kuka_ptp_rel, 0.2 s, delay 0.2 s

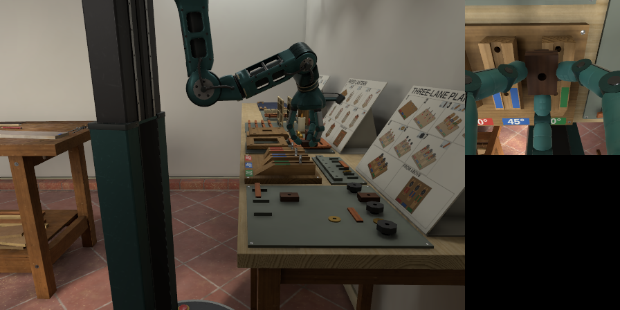R joints -15 -2 116 31 -88 131, 370 135 107, 0 -1 -100, -34 -94 1, 30, tips 0 -25 152, 21 12 153, -19 11 152. Torso joints 841. Base. Camera 356 -823 321, -21 94 -26, 98 21 -1

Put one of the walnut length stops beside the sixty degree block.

PTP_REL {A1 -8.91, A2 1.06, A3 -1.24, A4 -4.68, A5 3.55, A6 7.41}
GRIP(14.8)
SET_index({index_x -0.6, index_y -1.1, index_z 0.3})
SET_middle({middle_x 1.5, middle_y -0.7, middle_z -0.6})
